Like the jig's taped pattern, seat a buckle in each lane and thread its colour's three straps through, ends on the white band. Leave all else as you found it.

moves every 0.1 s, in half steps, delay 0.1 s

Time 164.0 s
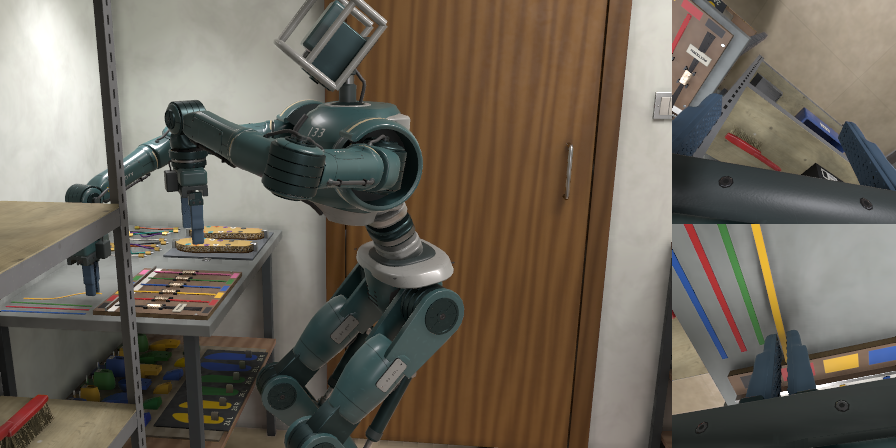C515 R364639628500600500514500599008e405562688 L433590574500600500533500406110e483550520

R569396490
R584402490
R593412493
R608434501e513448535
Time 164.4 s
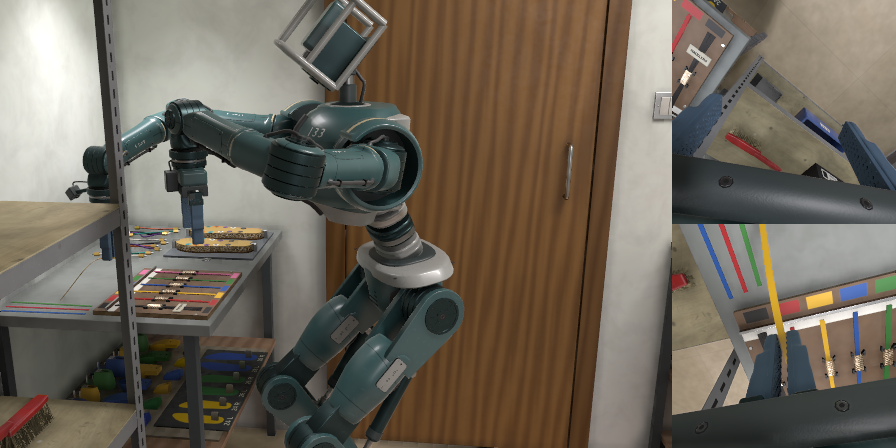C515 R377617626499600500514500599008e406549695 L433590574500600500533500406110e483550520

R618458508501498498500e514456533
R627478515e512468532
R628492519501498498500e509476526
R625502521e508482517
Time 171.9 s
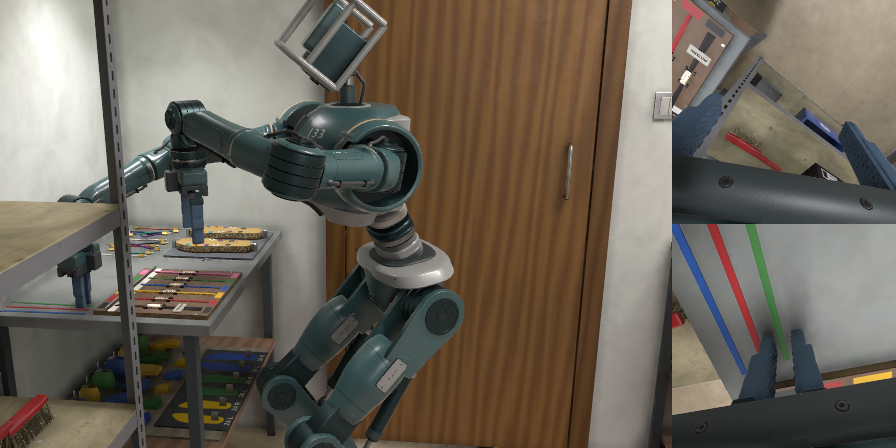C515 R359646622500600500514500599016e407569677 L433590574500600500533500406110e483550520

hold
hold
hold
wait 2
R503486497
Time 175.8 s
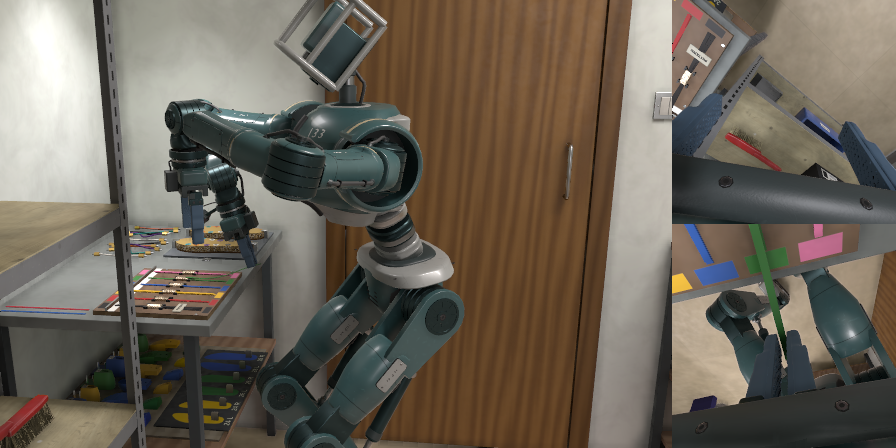C515 R451633653530595496512500599008e409553721 L433590574500600500533500406110e483550520

R517510499
R500510500501500504500
R487512501500500506500
R481512503502500507500
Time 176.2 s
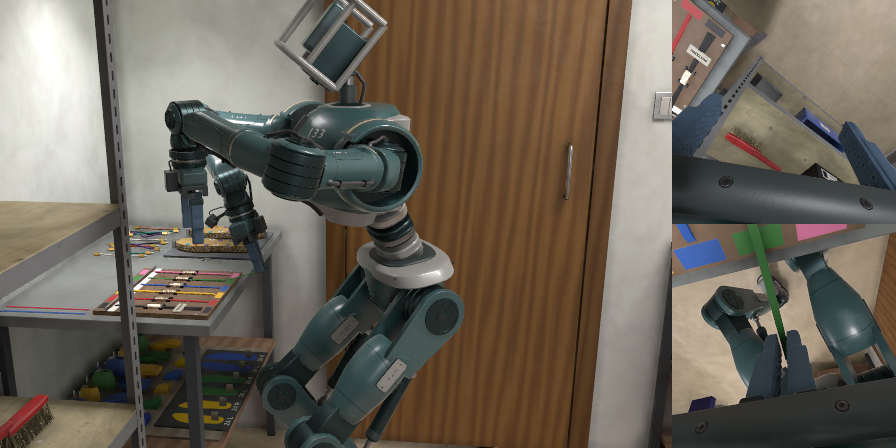C515 R455635653529596496512500599008e408554717 L432590574500600500533500406110e483550520

R472512504502500509500
R463514504501500513500
R451516505502502515500
R444518507503500518500
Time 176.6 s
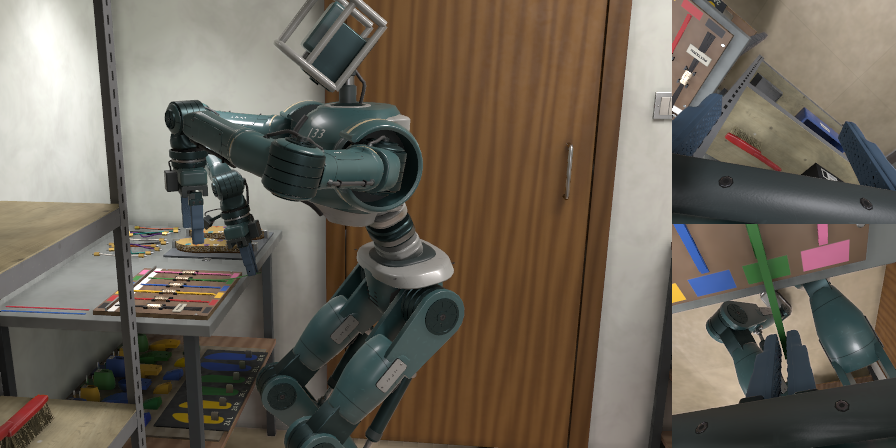C515 R450638653523597497512500599008e408555718 L433590574500600500533500406110e483550520

R450514507502500515500e502488501
R463508506501500511500e502488501
R457504505503500513500e501492502
R446506506501500517500e503494505
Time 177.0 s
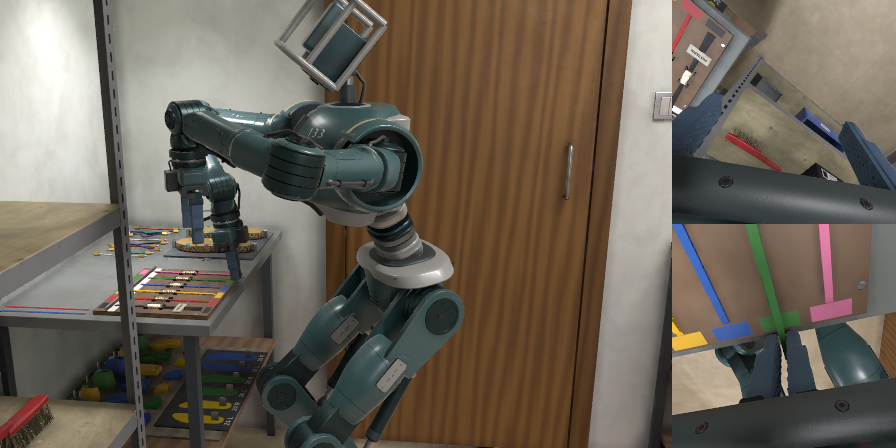C515 R439641654513599498512500599008e408553719 L432590574500600500533500406110e483550520

R446506508501500517500e504494509
R455504506503500513500
R474502503502500509500
hold
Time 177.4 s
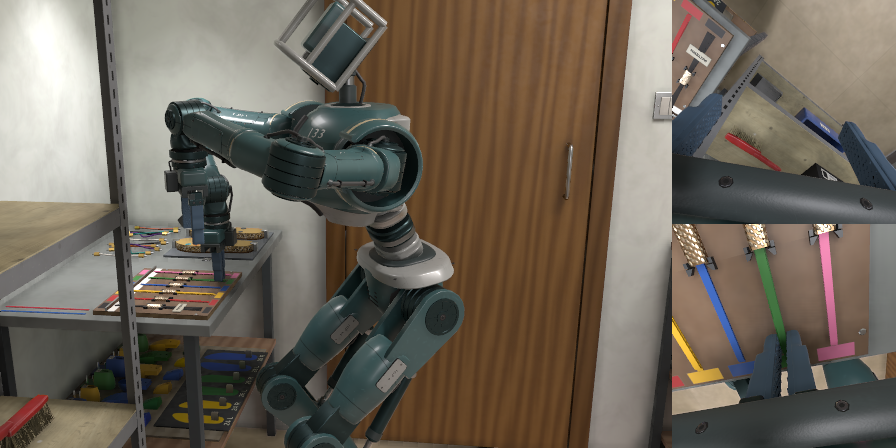C515 R429642656502600500513500599008e409552720 L433590574500600500533500406110e483550520

hold
R500500500500500500508
hold
hold
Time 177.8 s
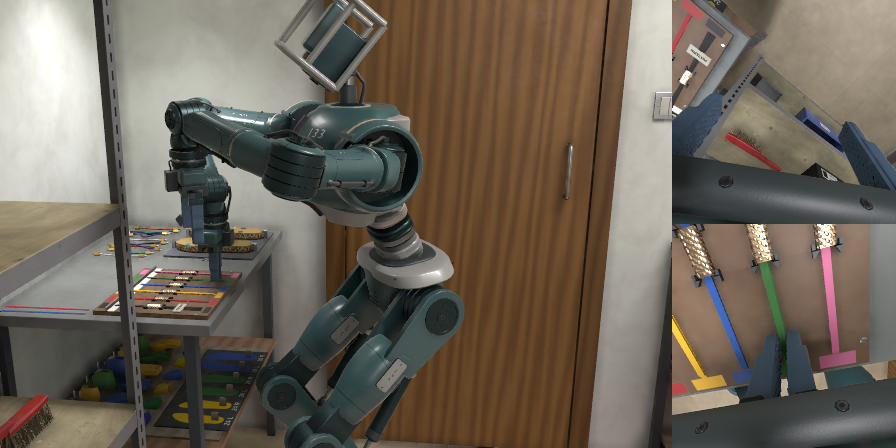C515 R428642656500600500512500599009e409552720 L432590574500600500533500406110e483550520

hold
R499498502
R487490501
R473480499
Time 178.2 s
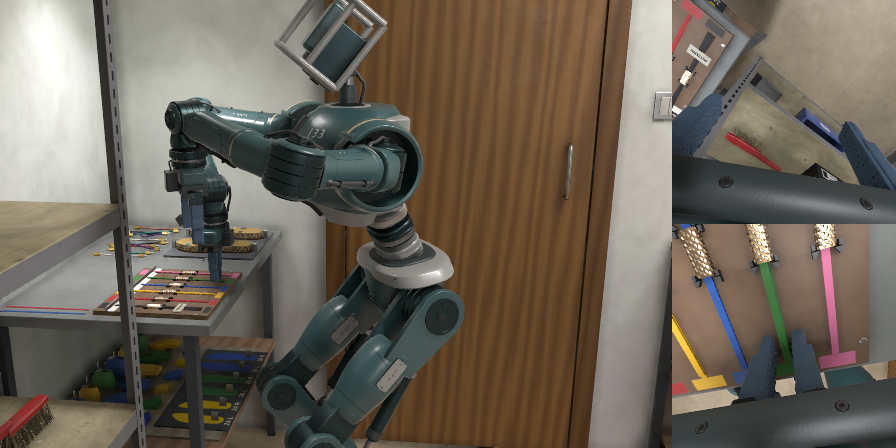C515 R428642656500600500512500599016e409552720 L432590574500600500533500406110e483550520

R467474491
R469474483
R471480477
R468486472
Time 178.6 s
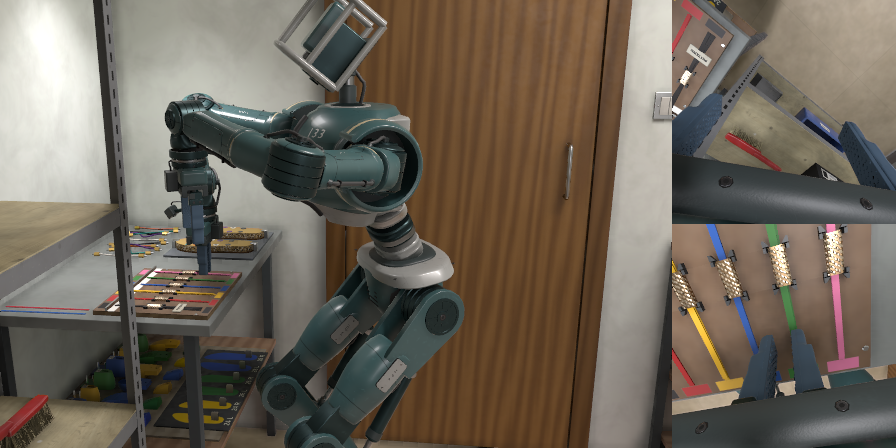C515 R421637653500600500512500599016e410549721 L433590574500600500533500406110e483550520

R446490462
R422494451
R402498441e486506448
R391500438e485508435
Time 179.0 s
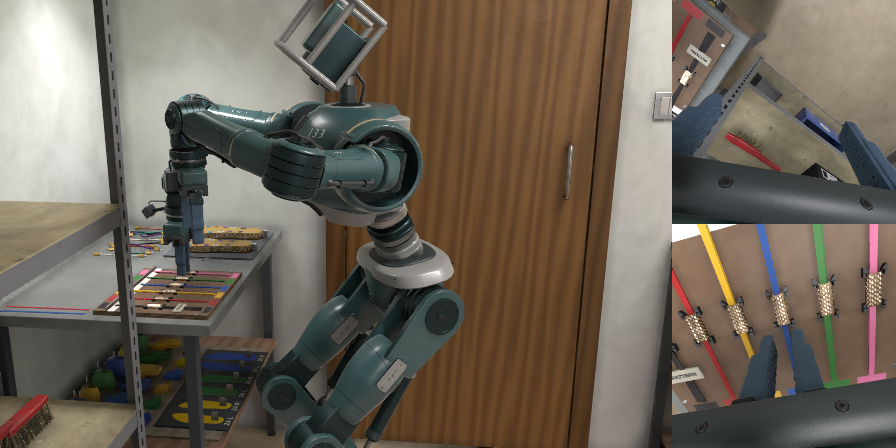C515 R408635645500600500512500599016e408549715 L433590574500600500533500406110e483550520

R387500437
R385500436
R385500436
R387502437500498500500
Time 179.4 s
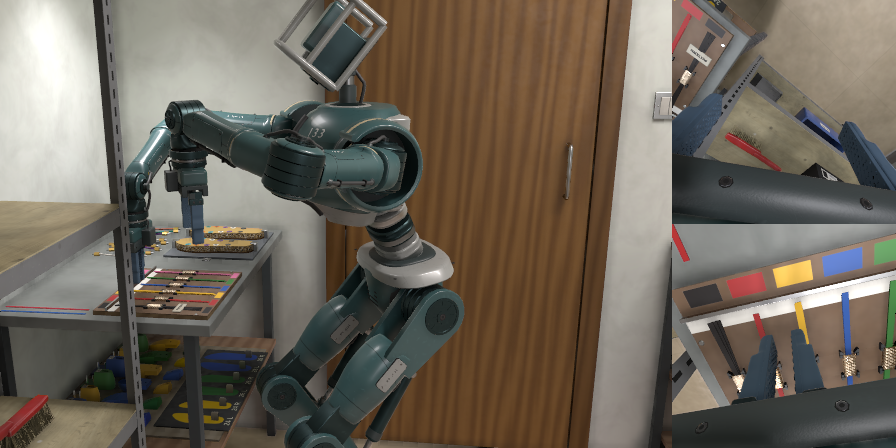C515 R384635631501600500512500599016e405552701 L433590574500600500533500406110e483550520

R399508445
R412514452
R431516464
R451518474
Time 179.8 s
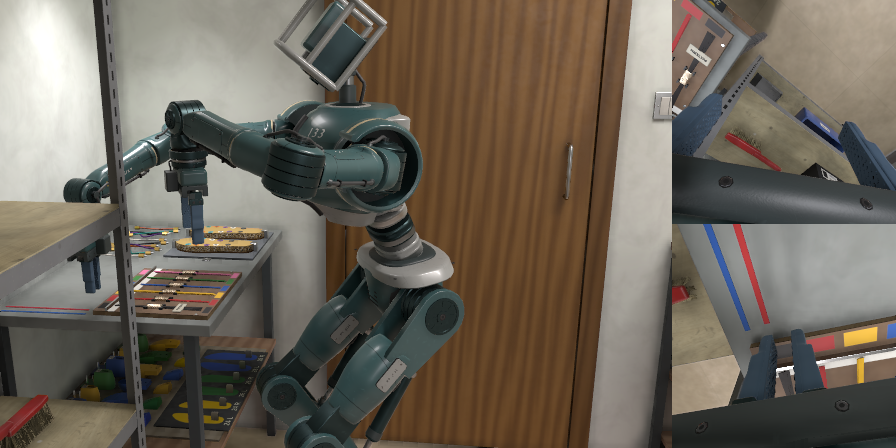C515 R365636619501600500511500599016e406561681 L432590574500600500533500406110e483550520

R473514486
R489506495
hold
R498500499
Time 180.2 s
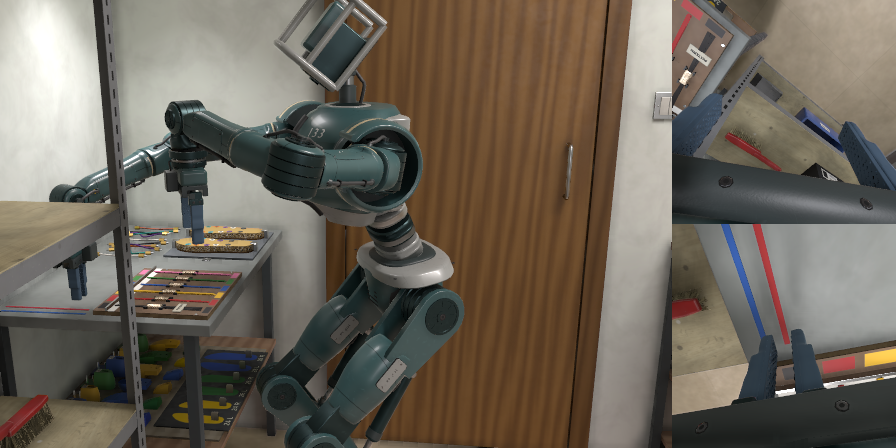C515 R360638616501600500511500599016e409566671 L432590574500600500533500406110e483550520

hold
hold
R499508502
R499520502
R499528502
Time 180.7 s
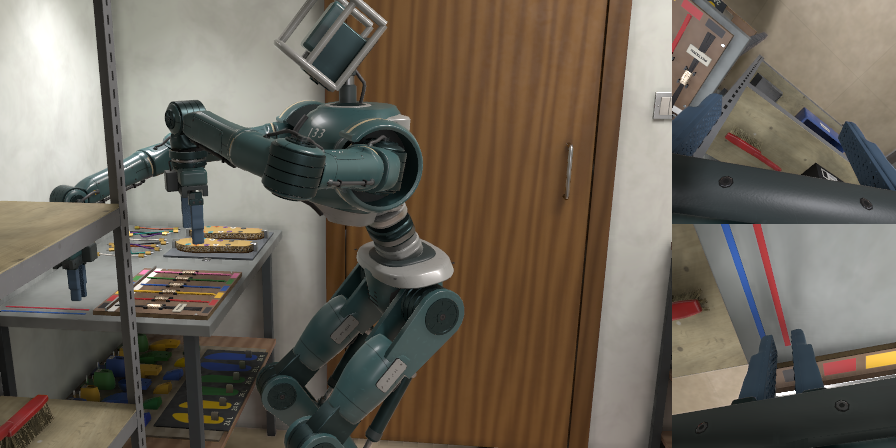C515 R360640617500600500511500599016e409567671 L433590574500600500533500406110e483550520

R500530500
R498524499
R498518499
R500510500
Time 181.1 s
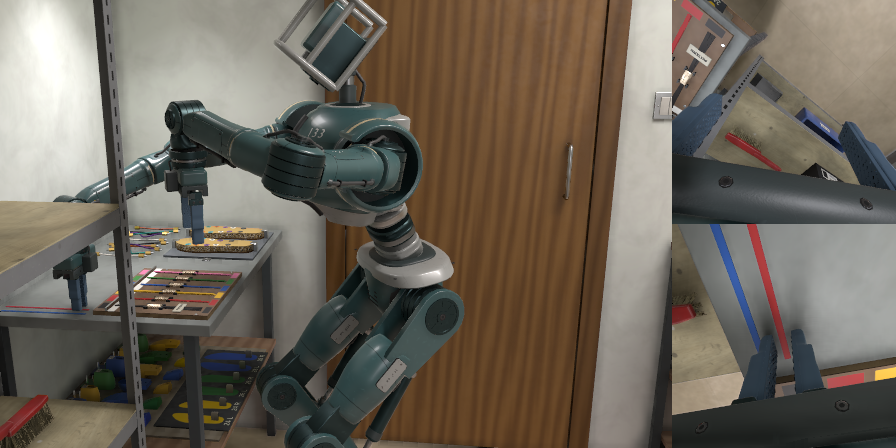C515 R359645617501600500511500599016e410570669 L432590574500600500533500406110e483550520

hold
R500504500500500500492
hold
hold
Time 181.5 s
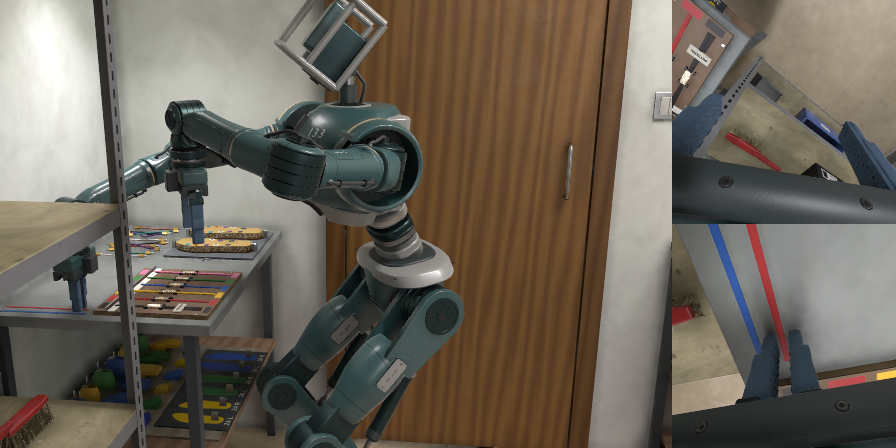C515 R359646617500600500511500599008e410571669 L433590574500600500533500406110e483550520

R500504500500500500500
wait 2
R505488504
R510466507
R518432511
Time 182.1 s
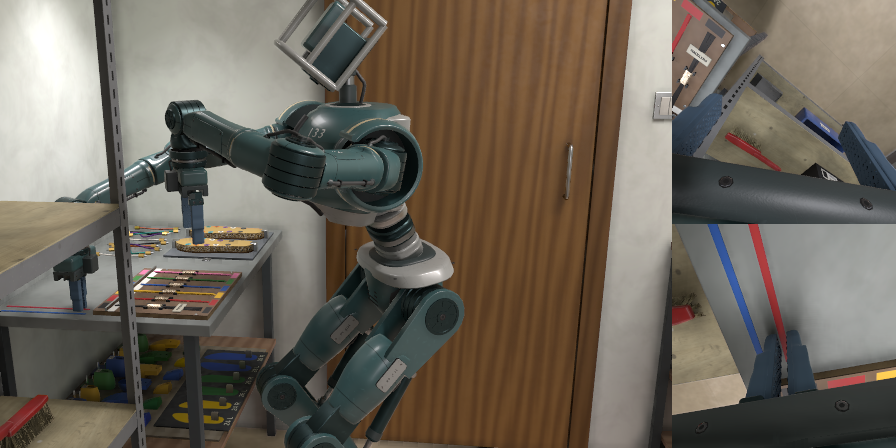C515 R360645617500600500511500599008e409570670 L433590574500600500533500406110e483550520

R530408513
R551396510e489416561
R572396504e497414555
R585402499e503422547
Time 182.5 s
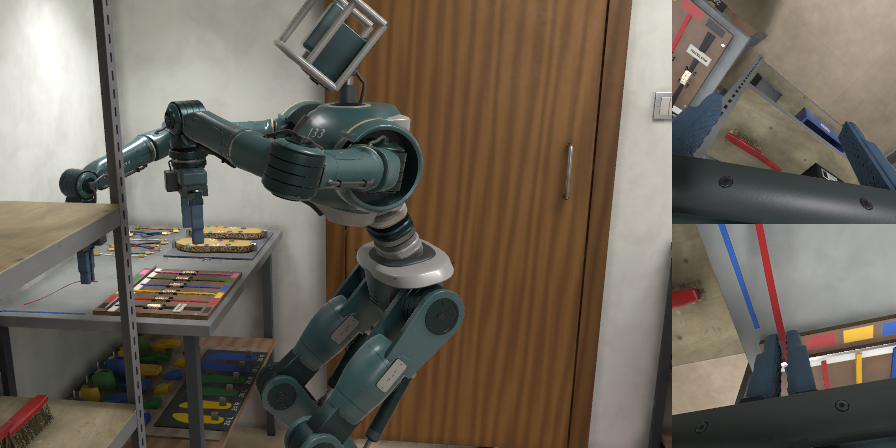C515 R366628619500600500511500599008e406556682 L432590574500600500533500406110e483550520

R594412499e509430542
R608434501
R620454503
R628476503
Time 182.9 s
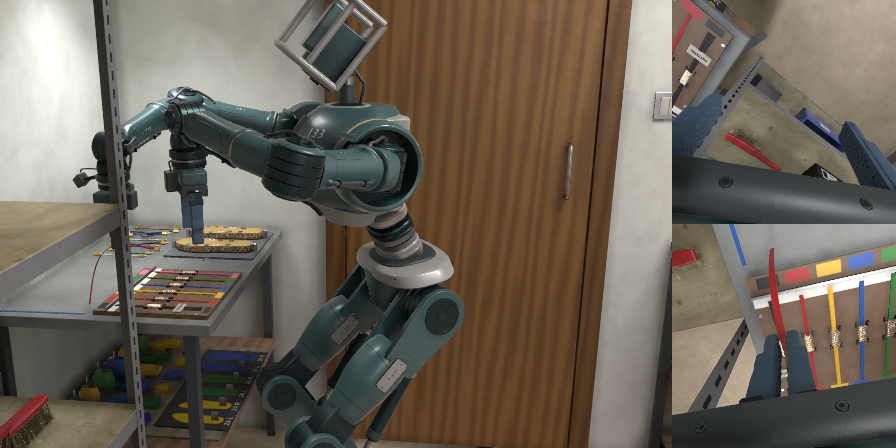C515 R386610620499600500511500599008e407541691 L433590574500600500533500406110e483550520

R632492504
R629502505
R619506505e508476494
R598514501499502496500e506484485
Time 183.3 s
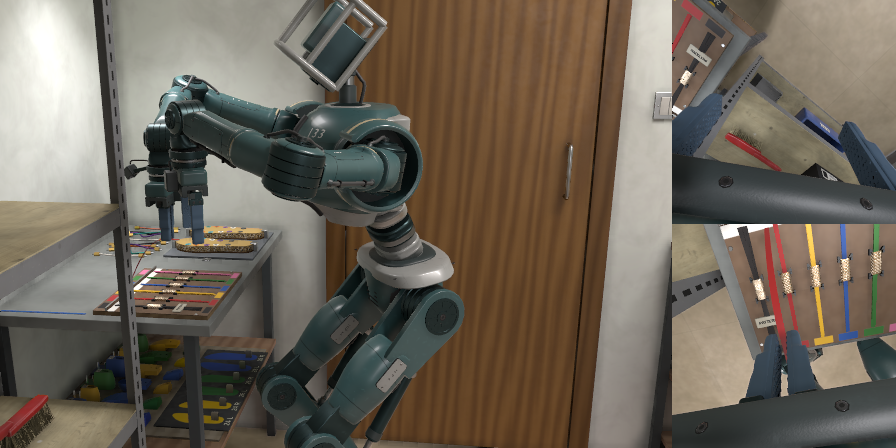C515 R412607621499600500511500599008e409535695 L433590574500600500533500406110e483550520

R571520497
R546524498499500496500
R532526497500500494500
R535544495498500491500
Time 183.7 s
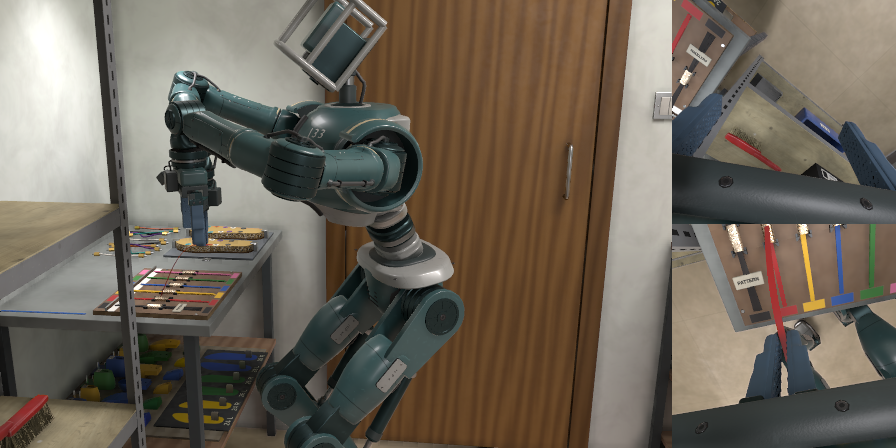C515 R428611621501600500512500599008e410533692 L433590574500600500533500406110e483550520

R548564493497500487500
R558580492499500483500
R558584492499500483500
R547568495497500487500e496542472
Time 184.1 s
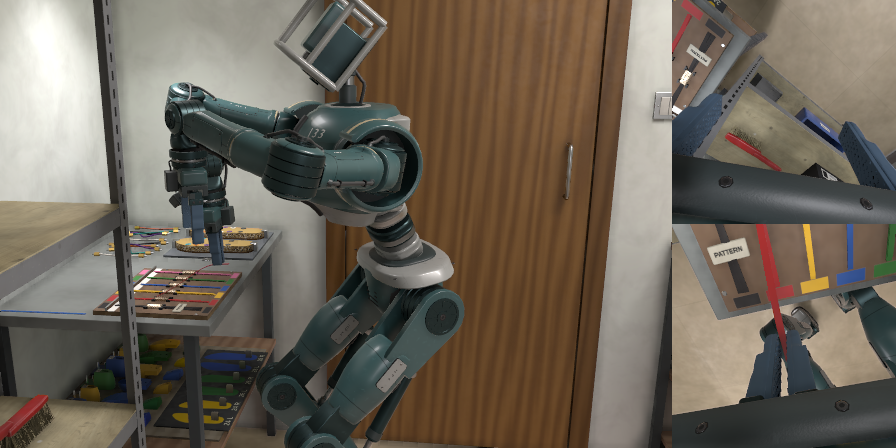C515 R438623620510599499512500599008e408542687 L433590574500600500533500406110e483550520

R532546497498500491500e497528482
R515522498
hold
hold
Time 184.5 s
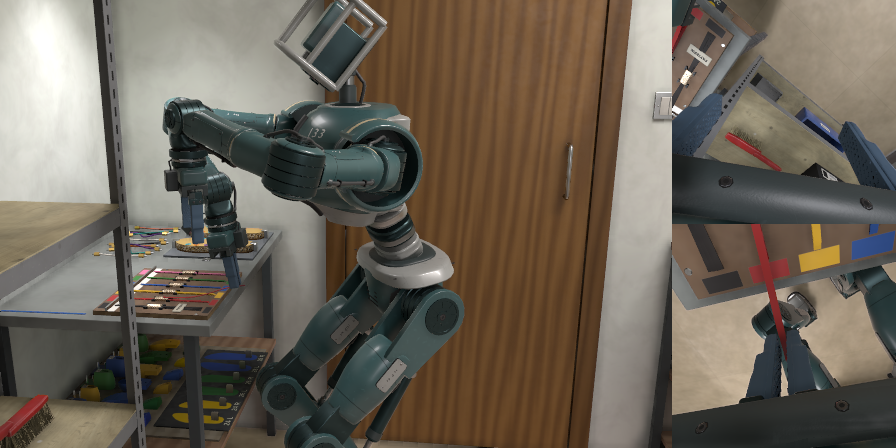C515 R445633619517599498512500599008e407548683 L432590574500600500533500406110e483550520

hold
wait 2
R513504497
R526510497
R535514495
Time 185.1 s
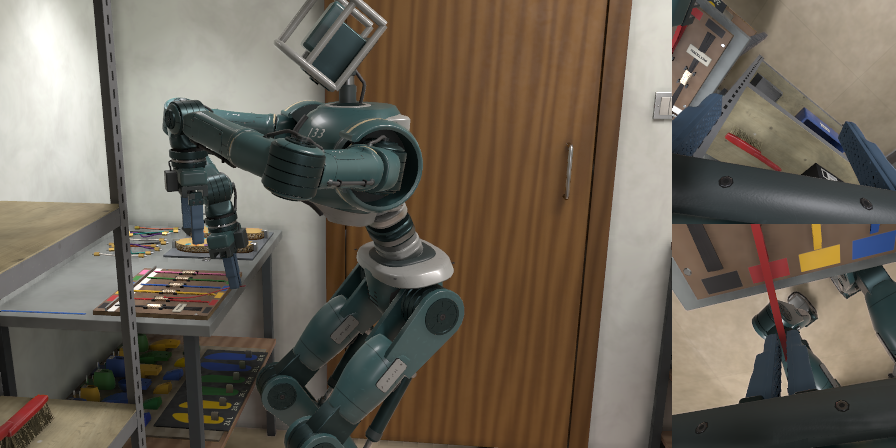C515 R446634619517599498512500599008e407549682 L432590574500600500533500406110e483550520

R532514497
R515512498
R498508501499500502500
R483508501501500504500
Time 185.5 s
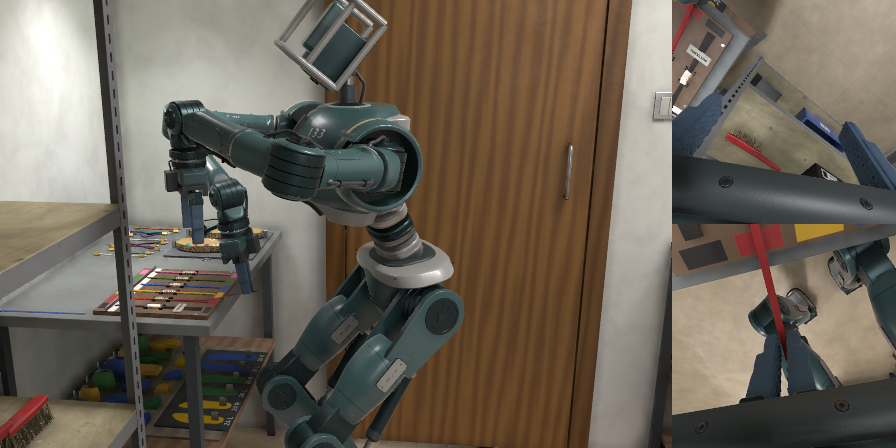C515 R452637618517599498512500599008e407550678 L433590574500600500533500406110e483550520

R479510502501500504500
R470510504501500504500
R461512506500500506500
R450512507502500509500
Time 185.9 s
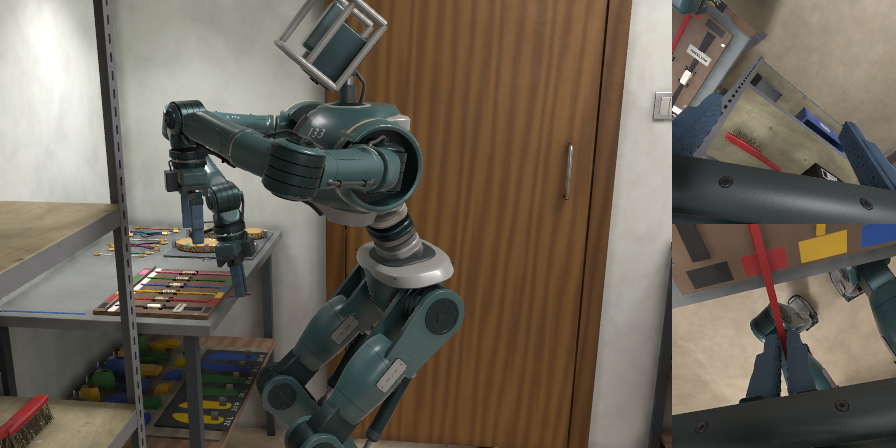C515 R447639619514599498512500599008e407550679 L433590574500600500533500406110e483550520

R444512507502500509500
R451510505502500509500
R463506504500500506500e500492506
R459504505500500506500
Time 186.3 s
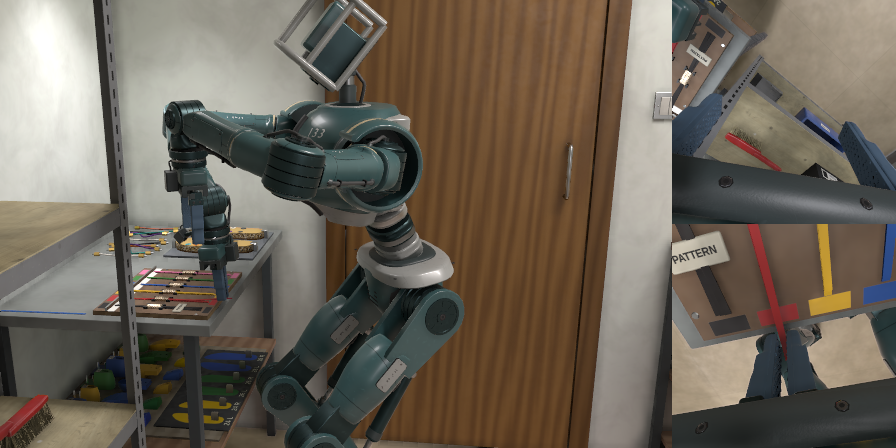C515 R437641620508600499512500599008e406551682 L432590574500600500533500406110e483550520

R446504508502500509500
R446504508502500509500
R455502506502500509500
R474500503
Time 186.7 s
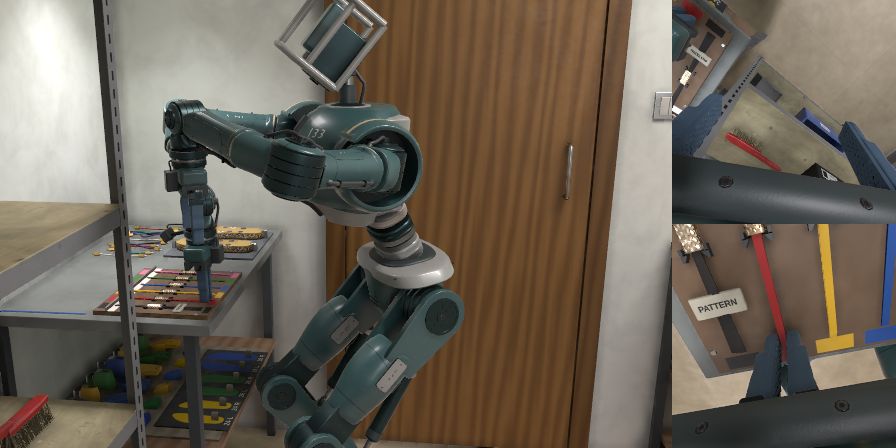C515 R427642621502600500512500599008e406550684 L432590574500600500533500406110e483550520

hold
R500500500
hold
R500500500500500500508
hold
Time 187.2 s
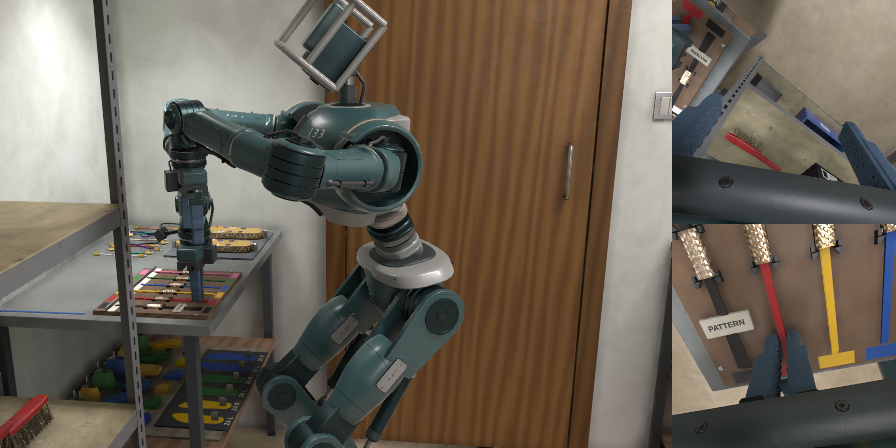C515 R423642622500600500512500599008e406549685 L432590574500600500533500406110e483550520

hold
hold
R498498499
R487490501
R475482501498500499485
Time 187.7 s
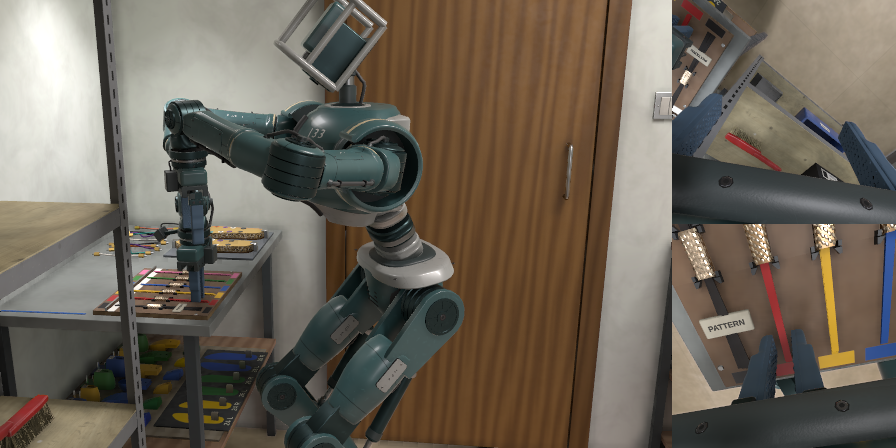C515 R423642622500600500512500599016e406549685 L433590574500600500533500406110e483550520

R465476498494500500500
R462474495491500502500
R463478492489500503500
R460486489487498503500
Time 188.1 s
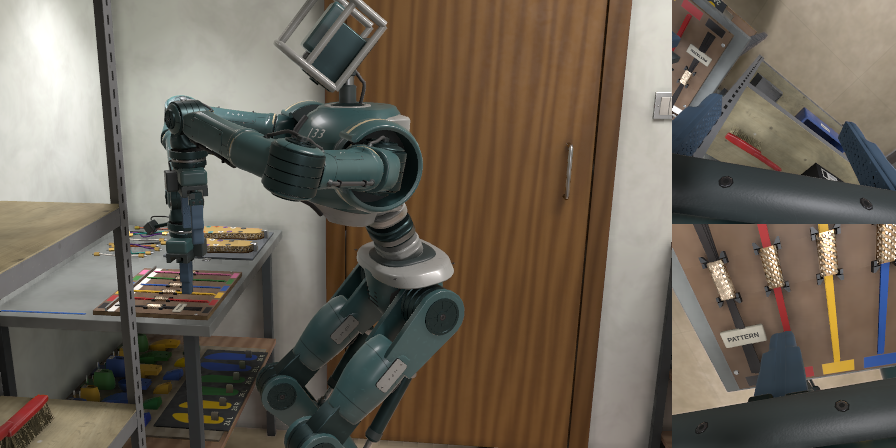C515 R417637621500600497512503599000e406548690 L432590574500600500533500406110e483550520

R437492486481498503500
R411496483474500503500e497518541
R389498479470500504500e497528541
R377500478468498503500e497540539
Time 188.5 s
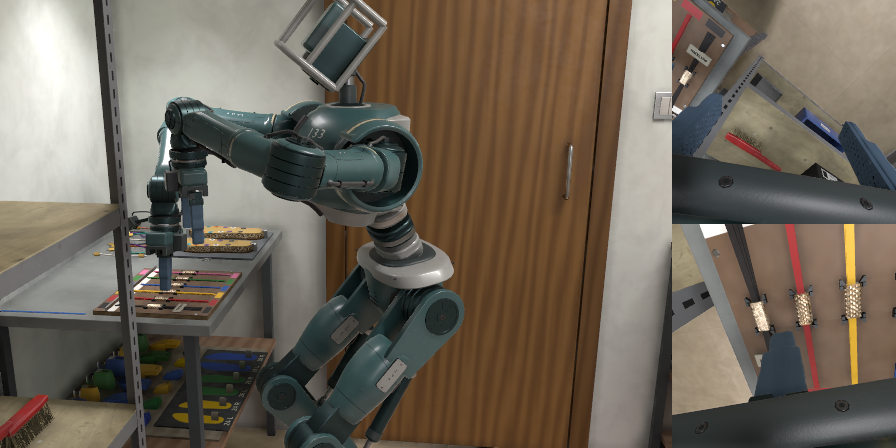C515 R404635618498599483511517598000e405550697 L433590574500600500533500406110e483550520

R372500481465498505500e498548531
R372502483465500505500
R381506481472500504500
R395510483478500504500
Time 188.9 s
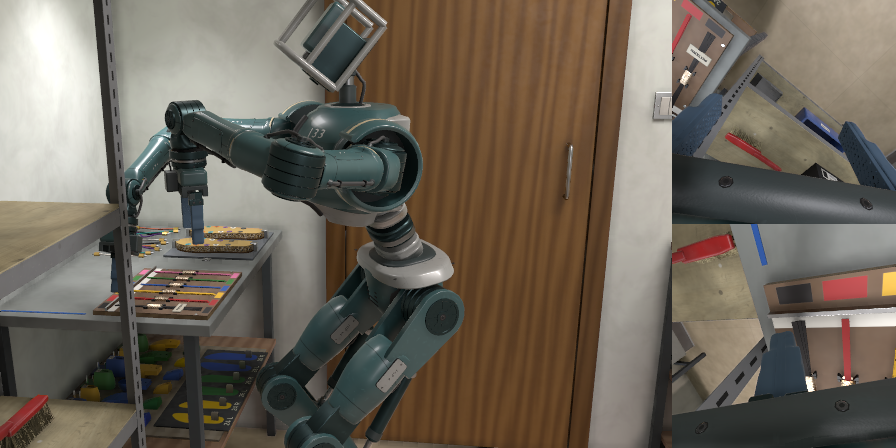C515 R378635614496591460510540591000e405559703 L433590574500600500533500406110e483550520

R423514487487500503500
R451514490
R479508494
R493502496
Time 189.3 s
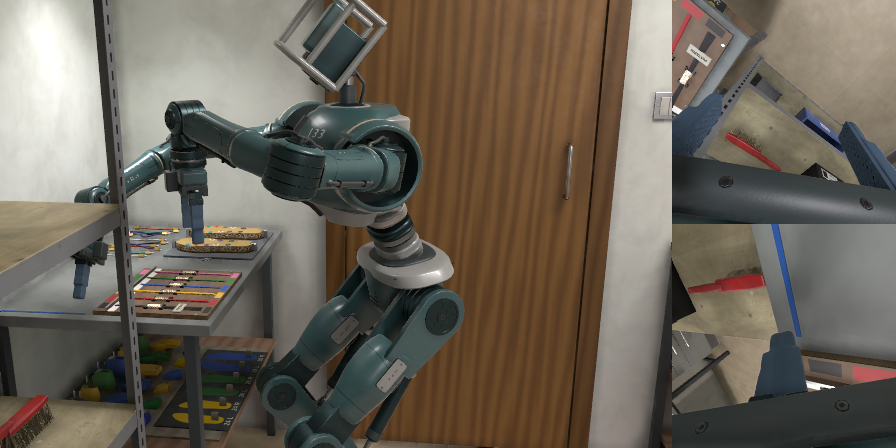C515 R360638611495587450509550586000e405569698 L432590574500600500533500406110e483550520

hold
hold
R501508496
R502516494
